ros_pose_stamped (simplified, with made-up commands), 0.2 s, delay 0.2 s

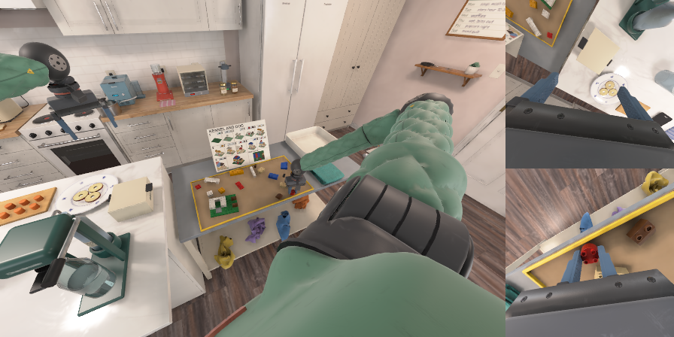R 420 -705 27, 0 0 -100, 59 81 0, 30. L 899 -36 533, 0 0 -100, 0 100 0, 110. Camera 123 -66 848, 52 -51 -69, -70 -71 0
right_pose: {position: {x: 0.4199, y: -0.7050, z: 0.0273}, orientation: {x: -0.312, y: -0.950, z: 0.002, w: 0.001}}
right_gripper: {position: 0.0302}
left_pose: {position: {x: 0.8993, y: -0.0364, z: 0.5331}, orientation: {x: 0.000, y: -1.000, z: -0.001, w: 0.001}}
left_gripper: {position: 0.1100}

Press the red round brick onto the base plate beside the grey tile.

right_pose: {position: {x: 0.4207, y: -0.7049, z: 0.0409}, orientation: {x: -0.312, y: -0.950, z: 0.002, w: 0.001}}
right_gripper: {position: 0.0000}
left_pose: {position: {x: 0.8994, y: -0.0361, z: 0.5331}, orientation: {x: 0.000, y: -1.000, z: -0.001, w: 0.001}}
